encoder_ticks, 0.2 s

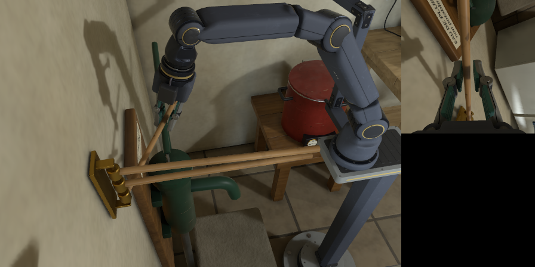R joints 9 27 23 55 -15 83 -55, 630 26 1264, 29 -3 -96, -87 41 -28, 16. Camera 600 529 1763, -6 -67 -74, -99 15 -6
2148,2354,2314,2678,1873,2995,1422,16

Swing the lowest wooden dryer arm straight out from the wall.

2180,2354,2321,2670,1960,3068,1484,16
